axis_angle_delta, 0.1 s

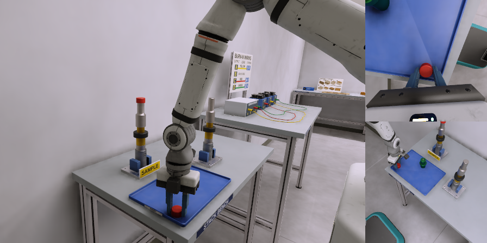R 521 132 21, -1 0 -100, -93 -37 1, 33. Base. Camera 170 548 417, 62 -75 -24, -76 -65 5

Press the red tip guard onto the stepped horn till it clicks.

position: 0.0 0.0 0.0; gripper: 0.1
